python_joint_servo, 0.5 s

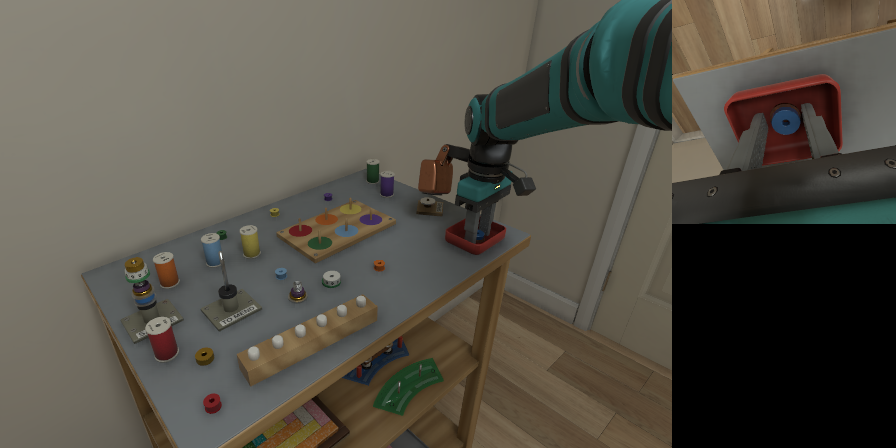R joints 43 10 103 0 67 -43, 552 -459 16, 0 0 -100, 0 100 0, 38. Camera 183 214 456, 66 -56 -50, -66 -75 -3
arm.servo_j([0.751, 0.174, 1.803, -0.001, 1.162, -0.748])
arm.gripper.move(0.038)

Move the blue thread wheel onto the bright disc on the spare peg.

arm.servo_j([0.748, 0.169, 1.800, -0.002, 1.168, -0.746])
